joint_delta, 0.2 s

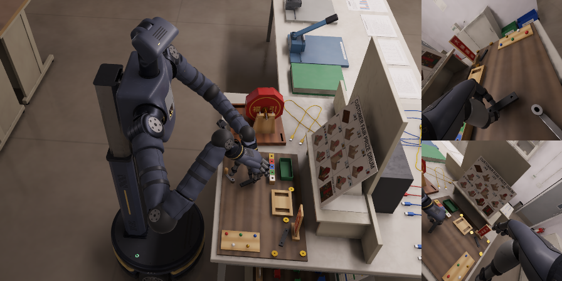R joints 46 69 -16 128 77 -93 30, 442 -301 407, 0 0 -100, 97 26 0, 96, tips 15 -12 123, 21 106 124, 4 106 125, -13 107 122, -28 104 102. L joints 37 18 -64 87 42 -52 -3, 492 -42 39, 1 -2 -100, -52 86 -2, 6, tips 15 -31 125, 16 -60 126, 6 -44 66, -10 -41 58, -22 -41 53. Torso joints 758. Base. Camera 354 -1231 1535, -4 69 -73, 100 7 2

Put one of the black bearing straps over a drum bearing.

R502499499500499499501500t500500500i500500500r500500500 L520531516560523458508494t501490497i501508498m500499499r499499500l500500500 B500500500
